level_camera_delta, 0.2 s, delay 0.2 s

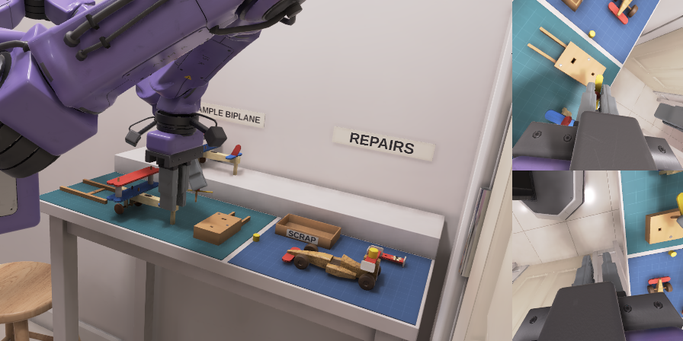R -114 287 729, 0 100 0, 46 0 89, 17. L -87 299 866, 46 84 -28, -6 -29 -96, 10. Base. Camera 409, 3 29 96, 99 -10 0

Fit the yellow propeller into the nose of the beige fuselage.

R500500500 L467486517474468508490 B500500500
